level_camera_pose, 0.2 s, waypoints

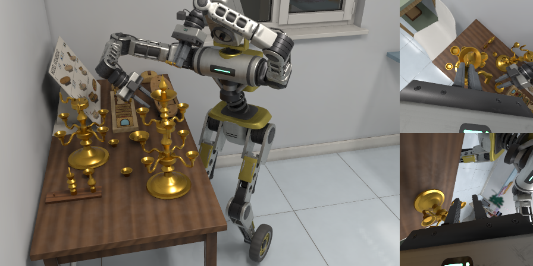R -205 696 1474, 73 68 4, 52 -60 60, 28. L -78 474 1305, -40 81 -42, -68 4 73, 9. Base. Camera 1743, 0 50 87, 100 1 0
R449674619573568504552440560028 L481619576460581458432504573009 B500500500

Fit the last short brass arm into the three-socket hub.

R449674618 L476628585457577453437512577000
